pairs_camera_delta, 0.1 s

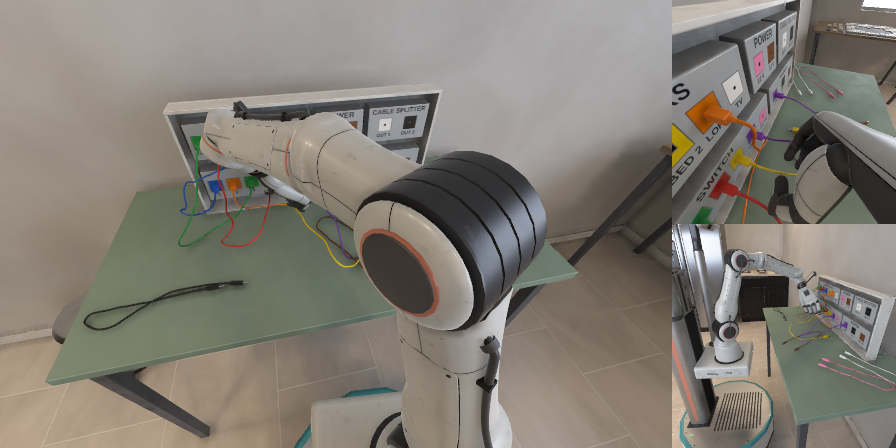R -129 -84 758, -28 32 90, 95 0 30, 15, tips 24 42 155, 24 95 157, 9 62 106, -14 57 94, -30 56 85. Base. Camera 583, 0 -72 -70

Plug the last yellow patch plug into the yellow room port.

position x=+22 y=+16 z=-41 rotation rx=+0.2 ry=+1.3 rz=-1.3 grip=-2 thumb thumb_x=+0 thumb_y=+0 thumb_z=+0 index index_x=+0 index_y=-4 index_z=+0 middle middle_x=+0 middle_y=+0 middle_z=+0 ring ring_x=+0 ring_y=+0 ring_z=+0 little little_x=+0 little_y=+0 little_z=+0
